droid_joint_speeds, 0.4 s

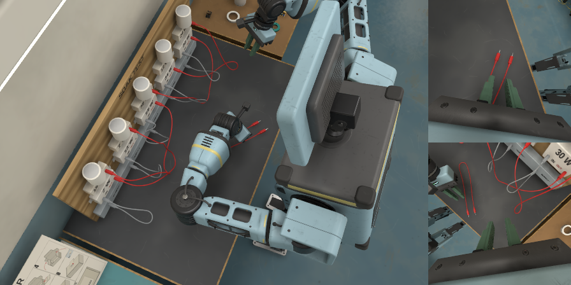R joints 121 76 -85 124 103 -86 -7, 403 -313 289, 15 23 -96, 83 -56 0, 24. L joints 97 12 -99 104 89 -57 -29, 325 -102 91, -23 -42 -88, -88 48 0, 24. Torso joints 460. Base. Camera 219 489 1446, 13 -34 -93, -92 -39 1

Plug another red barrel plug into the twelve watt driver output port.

[0.00, 0.00, 0.00, 0.00, 0.00, 0.00, 0.00, 0.78, -0.19, -0.42, 0.01, -0.53, 0.13, -0.06, -0.51, 0.78, 0.000, 0.000, 0.000, 0.000]
